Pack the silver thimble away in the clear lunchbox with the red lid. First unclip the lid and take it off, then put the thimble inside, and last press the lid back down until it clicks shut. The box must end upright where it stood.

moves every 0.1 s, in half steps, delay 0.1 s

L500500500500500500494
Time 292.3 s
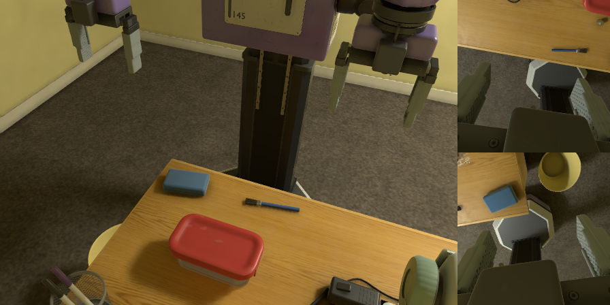C541 R448584407500600500407500536095e436512488 L554579365500600500407500536094e611520426

R506512494502508494500 L492512504492506498500
R514532482506520482500 L478532509482518492491
R527558467513536468500 L458558515466532485500
R537580453517550454500 L439582520453546479491e484492500
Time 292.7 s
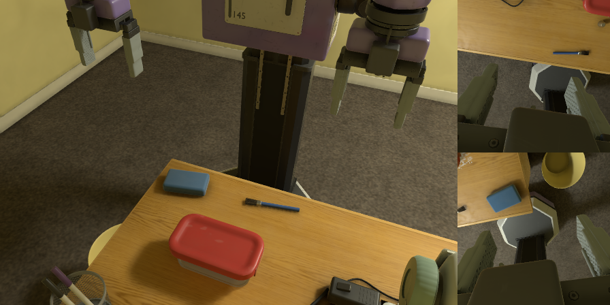C541 R450586405505600502409504541095e436513487 L552582366502600495409504540079e611520426

R543596443519560446500 L425596522443554475500e470488497
R546602437521566443500 L419602526439560472490e448484493
R548602433521568441500 L415602528437562472500e422480490
R548602431521568441500 L413602532437562472491e396480487
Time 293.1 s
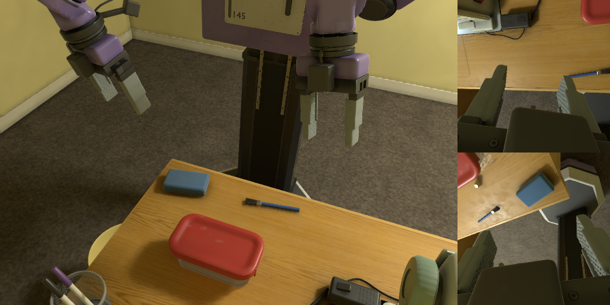C541 R456601396533594506430520569095e433523475 L541597369510593464425531559060e607518426

R548602429521568441500 L411602532437562472500e370488485
R546600429521568441500 L409602534437562472491e346500482
R546600427521568441500 L407600536439564472500e326520482
R544598425521568441500 L405600538439564474490e314544483
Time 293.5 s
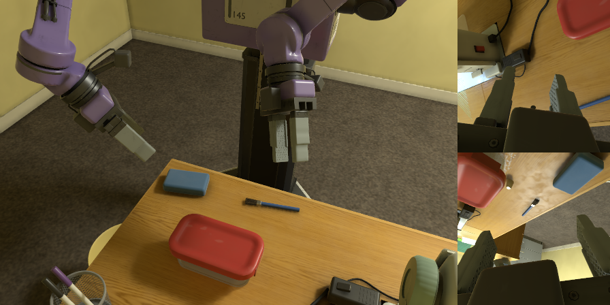C541 R464617386563578500467527591095e429540464 L528613373507573432454563562042e588516424

R542598423521570441500 L405598540439564474500e306572491
R540598423521570441500 L403600540437564474496e312602493
R536600429521568443500 L407598530439562476500e349634476
R534604437519564444500 L414600514441560477500e399660453
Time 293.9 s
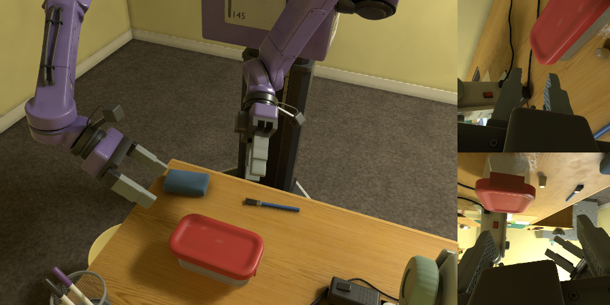C541 R471632374581556481510518598095e427559459 L513628379489547412485587548028e559525422

R529598451517556452500 L432592496448550481500e449660443
R525590465513544462500 L454580481458540485500e483640448
R519564478509532474500 L475556479472526489500e501598464
R510538490 L490532484484516494500e504556480
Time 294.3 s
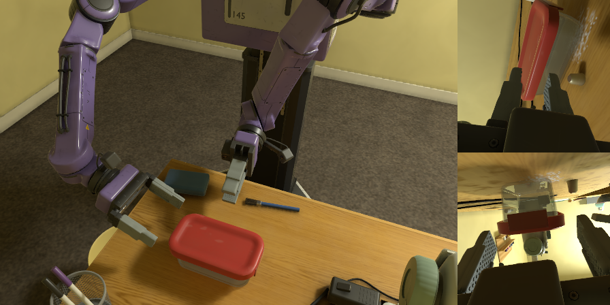C541 R476647366584537462540503591095e429578457 L503643378469525408505597525028e546548414

Le506522490
hold
hold
hold
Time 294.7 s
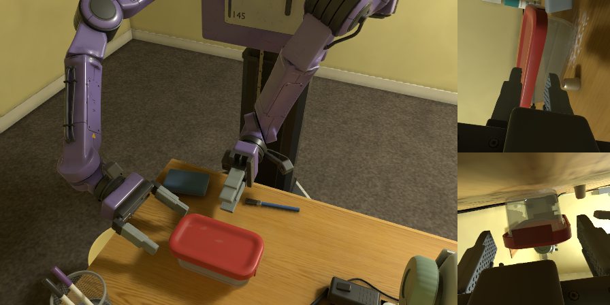C541 R476651365584534457546500589095e429583457 L502645377465521409508598520028e547555412

R514510494
R528522489
R546534483
R553538479 L500500500
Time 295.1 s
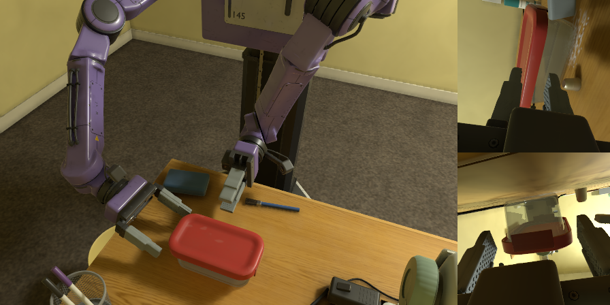C541 R478652365584534457546500589095e431585457 L502645377465521409508598520028e547555412

R555532477
R551522477
R540512481
R530506485
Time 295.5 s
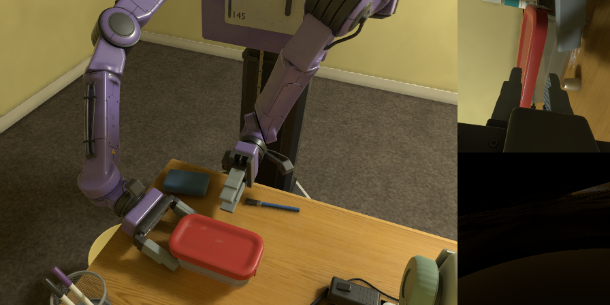C541 R487657361584534457545500589095e439591454 L502645377465521409508598520028e547555412

R518502490
hold
hold
hold
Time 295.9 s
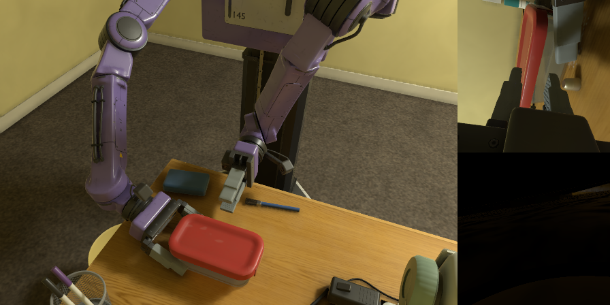C541 R490658359584534457546500589095e443592453 L502645377465521409508598520028e547555412

R500500500500500500460
R500500500500500500460
R500500500500500500460
R500500500500500500490
R500500500500500500490
R500500500500500500490
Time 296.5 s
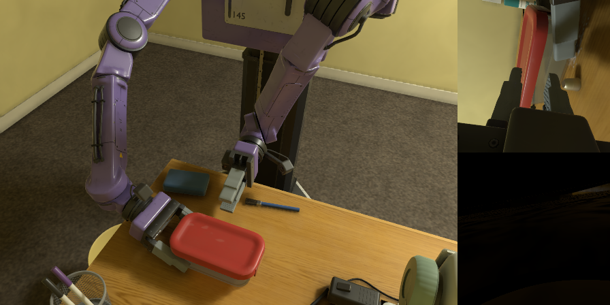C541 R490658359584534457546500589079e443593453 L502645377465521409508598520028e547555412

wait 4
L498504484
L495510468500502500500
L493514454500504500500
L489514452
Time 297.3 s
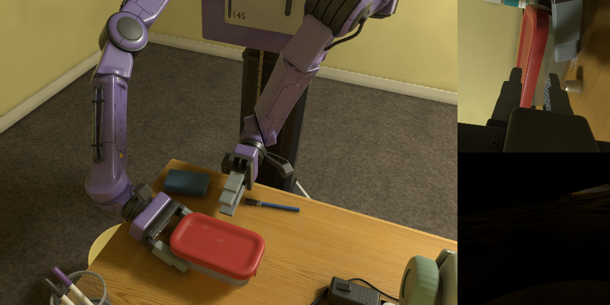C541 R490658359584534457546500589079e443593453 L502646375465521409508598520028e547555412

L489510456
L489504464500502500500
L491502472
L493500480
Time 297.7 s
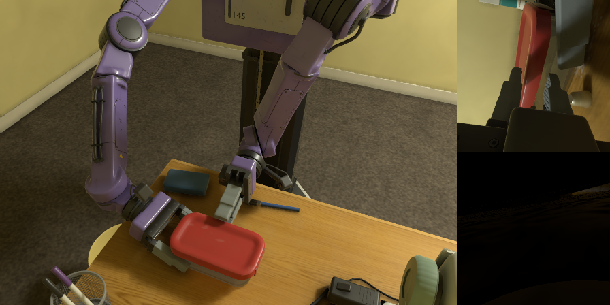C541 R490658359584534457546500589079e443593453 L500648368463521409508598519028e547557412

L494500488
hold
hold
hold
L498500496
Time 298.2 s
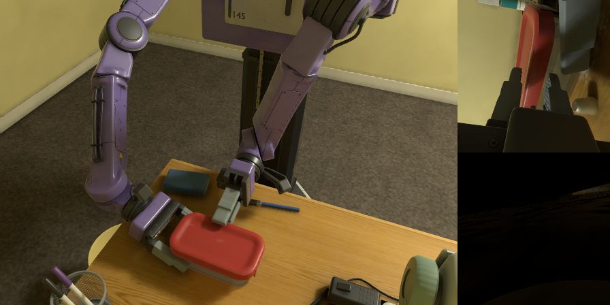C541 R490658359584534457546500589079e443593453 L499648365463521410508598520028e546557412

L498500494
L498500492
L498500494
R502500502500498500500
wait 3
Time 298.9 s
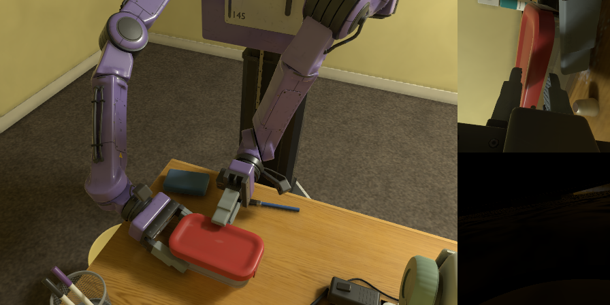C541 R490658359583534457546500589079e443593453 L499648365463521410508598520028e546557412

R504500504 L504500506
L508500516
L508500516
hold
L502498506
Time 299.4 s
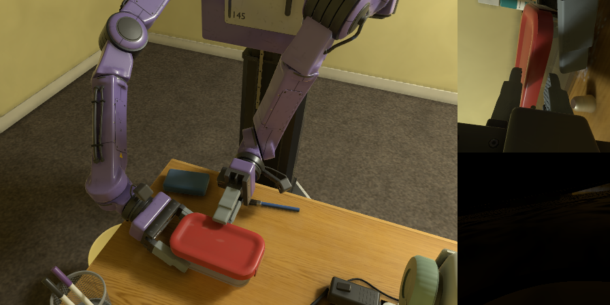C541 R490658359584534457546500589079e443593453 L500648367463521410508598520028e546557412

hold
hold
L500500500
L500500500500500500485
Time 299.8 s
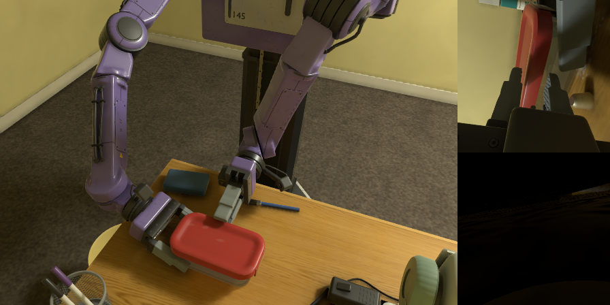C541 R490658359584534457546500589079e443593453 L500648367463521410508598519028e546556412

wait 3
L500498500
L500494500
L500488500
L500484500
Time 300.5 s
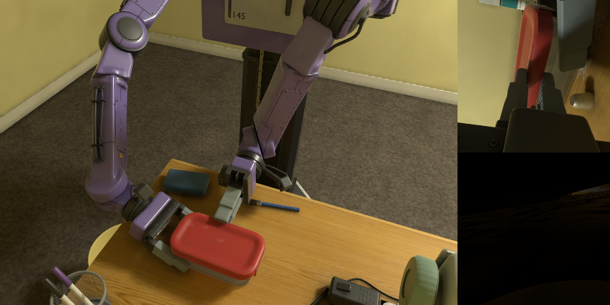C541 R490658359584534457545500589079e443593453 L500647367463521410508598520017e546556412

L500478500
L500474500
L500474498
L500474498
